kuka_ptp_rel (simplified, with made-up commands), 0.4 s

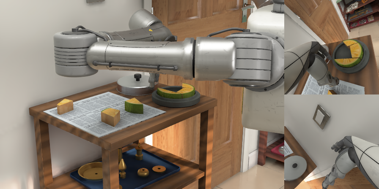R joints 73 85 -32 93 -95 92 -154, 585 -381 330, 0 0 -100, 100 0 0, 104, tips 9 -10 133, 25 112 135, 7 113 135, -11 113 131. L joints 85 32 -76 124 64 -58 42, 468 -147 80, 0 1 -100, -27 96 1, 42, tips 12 -10 134, 16 -90 135, 7 -47 80, -11 -43 71. Torso joints 547. Camera -114 1210 546, 40 -86 -33, -91 -42 -1

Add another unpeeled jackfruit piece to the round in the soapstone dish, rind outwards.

L: PTP_REL {A1 -1.15, A2 -2.42, A3 -0.87, A4 4.90, A5 -13.24, A6 -22.50, A7 36.77}
L: GRIP(42.6)
